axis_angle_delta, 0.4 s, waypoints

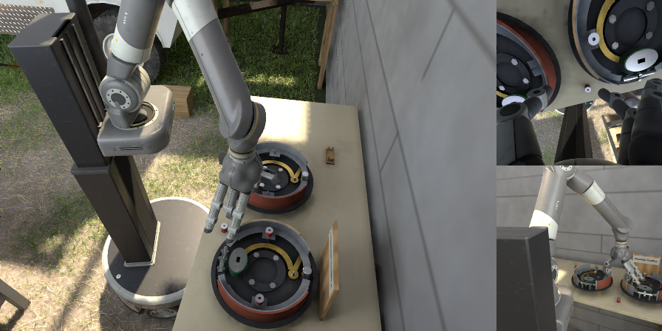R 390 -318 135, 0 -1 -100, -54 -84 1, 84, tips 0 -62 176, 30 119 162, 0 46 178, -30 121 160. Base. Camera 367 -839 827, 5 69 -73, 100 -7 0

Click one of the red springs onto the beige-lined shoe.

position: -3.6 -0.1 -1.4; rotation: -0.09 0.09 -0.99 8.3; gripper: 5.3; thumb: 0.0 1.6 0.0; index: 0.0 0.5 -0.5; middle: 0.0 -1.9 0.0; ring: 0.0 0.3 -0.2
base: -0.1 0.0 0.0
